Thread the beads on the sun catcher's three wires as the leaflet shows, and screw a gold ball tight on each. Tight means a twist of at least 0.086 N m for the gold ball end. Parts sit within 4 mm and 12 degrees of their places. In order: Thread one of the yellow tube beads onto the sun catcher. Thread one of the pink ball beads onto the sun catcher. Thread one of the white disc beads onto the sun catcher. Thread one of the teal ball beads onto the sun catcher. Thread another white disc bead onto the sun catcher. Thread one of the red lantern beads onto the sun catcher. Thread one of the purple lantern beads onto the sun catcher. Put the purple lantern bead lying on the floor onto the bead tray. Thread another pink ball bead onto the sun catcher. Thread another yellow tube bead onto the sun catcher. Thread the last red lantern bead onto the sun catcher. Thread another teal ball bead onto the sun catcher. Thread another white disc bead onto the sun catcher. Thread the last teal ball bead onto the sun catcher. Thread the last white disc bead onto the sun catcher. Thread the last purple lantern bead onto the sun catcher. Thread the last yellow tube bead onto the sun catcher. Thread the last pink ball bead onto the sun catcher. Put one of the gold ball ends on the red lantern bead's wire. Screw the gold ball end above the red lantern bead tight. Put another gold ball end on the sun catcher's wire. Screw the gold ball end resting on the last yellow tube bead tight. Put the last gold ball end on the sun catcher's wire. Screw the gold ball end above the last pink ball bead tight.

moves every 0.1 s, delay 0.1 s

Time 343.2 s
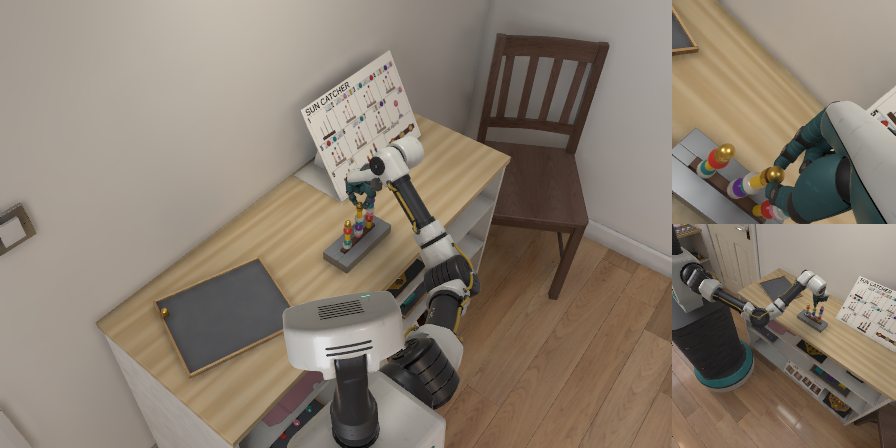C546 R518774535500600500415500552005t514532624i516560626m507544570r491540563l479540556e565758456

Rt497497500i504503500
Rt490501500i509499500
Rt487505500i512495500
Rt490507500i509493500
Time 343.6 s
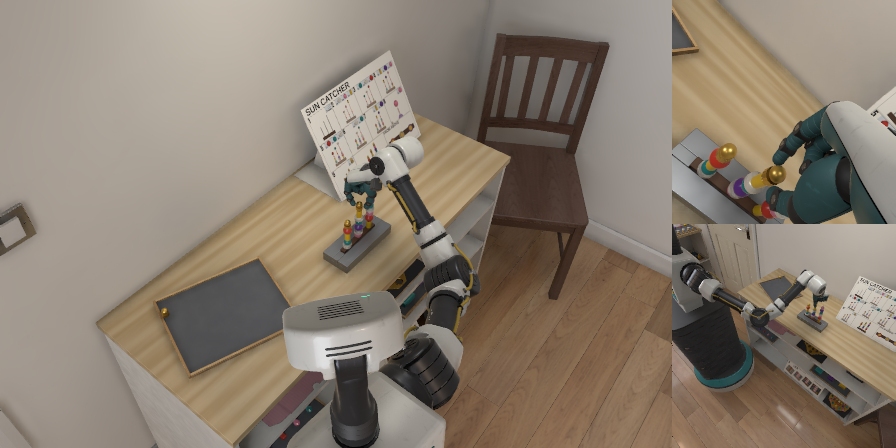C546 R518774534501600500415501552009t510529624i522563626m507544570r491540563l479540556e565758456

Rt497508499i503493499
Rt504509499i497491498
Rt508510498i495490497
Rt508506499i495493498
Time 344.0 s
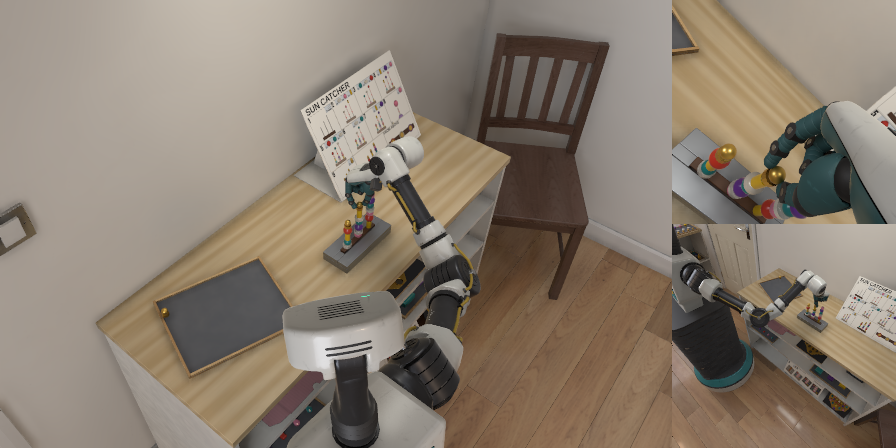C546 R518774534500600500415501552000t505538624i527555625m507544570r491540563l479540556e565758456

Rt508505499
Ri496494498
Rt508505498i496494497
Rt509506498i496494497
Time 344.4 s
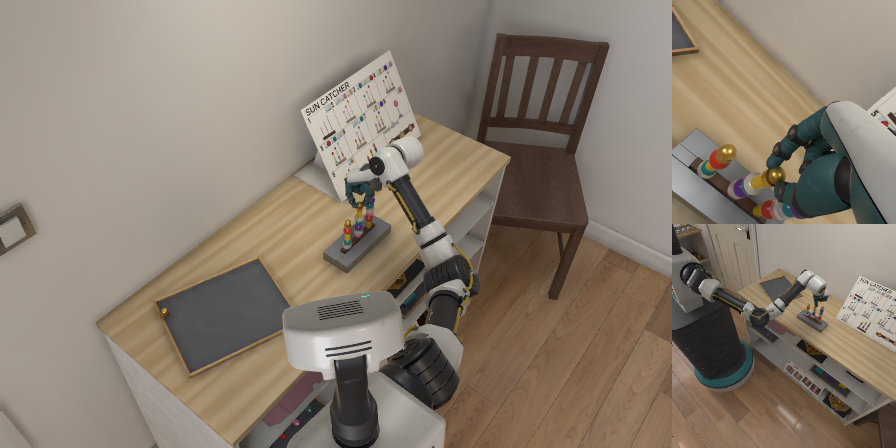C546 R518774534500600500415500552000t506537624i524556626m507544570r491540563l479540556e565758456

Rt510507498i496493497
Rt510508497i496493497
Rt510509497
hold
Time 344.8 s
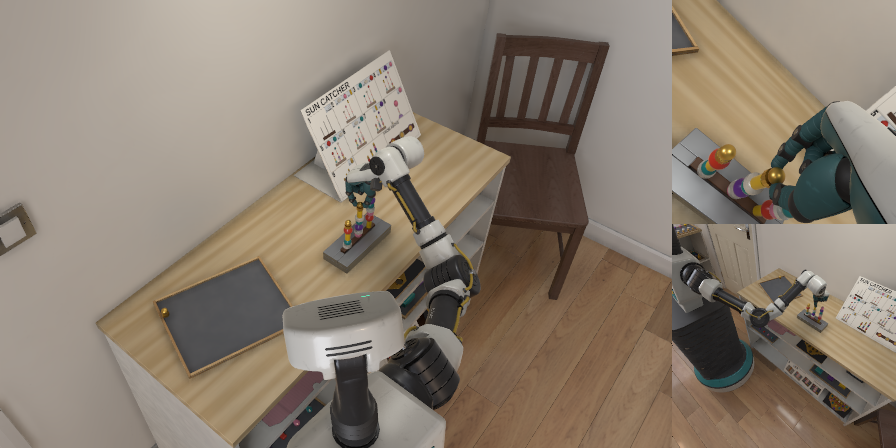C546 R518774535500600500415501552003t511533624i518558625m507544570r491540563l479540556e565758456

Rt504500500i498501500
Rt502497500i498504500
Rt502496500i499505500
Rt499497500i502504500
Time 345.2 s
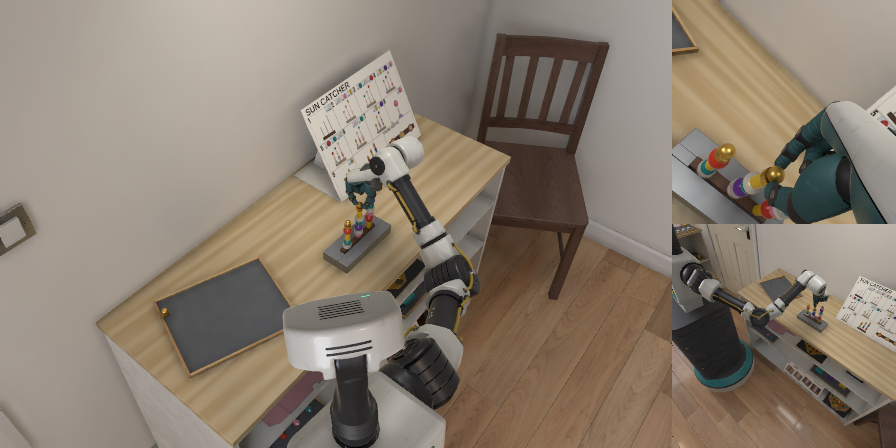C546 R518774535500600500415501552007t515531624i515561625m507544570r491540563l479540556e565758456

Rt493499500i507501500
Rt488503500i511497500
Rt487506500i511494500
Rt493507500i506493500
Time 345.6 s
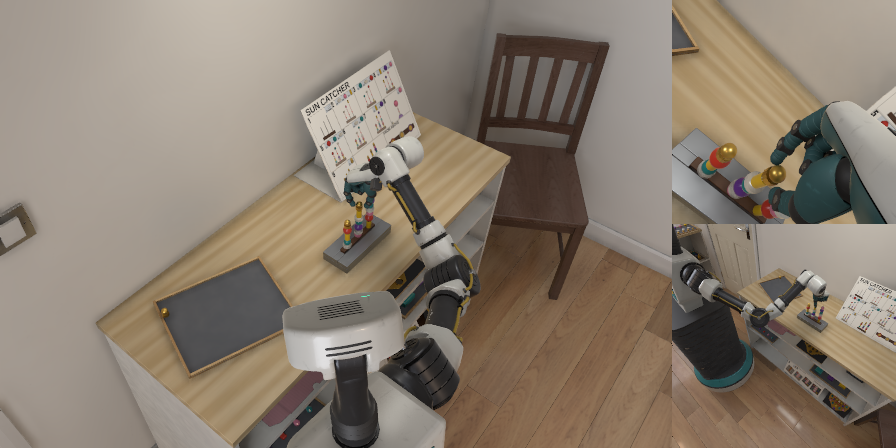C546 R518774534500600500415501552008t507530624i524562626m507544570r491540563l479540556e565758456

Rt501509499i499492499
Rt508510498i495490497
Rt508510498i494490497
Rt508505499i496494498
